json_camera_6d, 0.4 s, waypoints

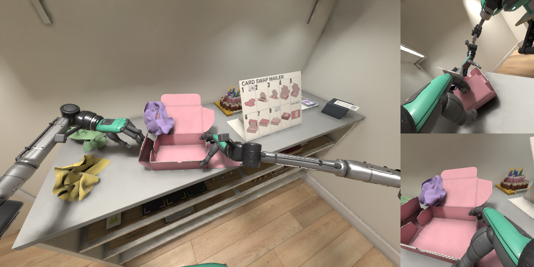R 6 70 566, -71 47 52, 2 -73 68, 96, tips 15 -21 118, 21 111 121, 9 117 119, -15 117 117, -28 105 102. L -263 41 537, 47 66 58, -88 34 32, 47, tips 15 -16 124, 24 -78 125, 6 -78 126, -10 -40 66, -21 -39 59. Base. Head -6 33. Camera 489, 1 -75 -66
{"right": {"position": [0.006, 0.070, 0.566], "rotation": [-0.699, -0.500, -0.511, 0.022, -0.730, 0.684], "gripper": 0.096, "thumb": [0.015, -0.021, 0.118], "index": [0.021, 0.111, 0.121], "middle": [0.009, 0.117, 0.119], "ring": [-0.015, 0.117, 0.117], "little": [-0.028, 0.105, 0.102]}, "left": {"position": [-0.263, 0.041, 0.537], "rotation": [-0.010, 0.665, -0.746, -0.883, 0.344, 0.319], "gripper": 0.047, "thumb": [0.015, -0.016, 0.124], "index": [0.024, -0.078, 0.125], "middle": [0.006, -0.078, 0.126], "ring": [-0.010, -0.040, 0.066], "little": [-0.021, -0.039, 0.059]}, "base": [0.000, 0.000, 0.000], "head": [-0.102, 0.579]}

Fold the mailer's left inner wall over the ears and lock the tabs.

{"right": {"position": [0.007, 0.074, 0.570], "rotation": [-0.697, -0.515, -0.499, 0.025, -0.713, 0.701], "gripper": 0.096, "thumb": [0.015, -0.020, 0.119], "index": [0.021, 0.110, 0.121], "middle": [0.004, 0.116, 0.119], "ring": [-0.013, 0.108, 0.121], "little": [-0.028, 0.106, 0.102]}, "left": {"position": [-0.201, 0.042, 0.545], "rotation": [-0.013, 0.663, -0.748, -0.955, 0.214, 0.207], "gripper": 0.047, "thumb": [0.015, -0.016, 0.125], "index": [0.024, -0.078, 0.125], "middle": [0.006, -0.077, 0.125], "ring": [-0.010, -0.040, 0.065], "little": [-0.021, -0.039, 0.059]}, "base": [0.000, 0.000, 0.000], "head": [-0.099, 0.579]}
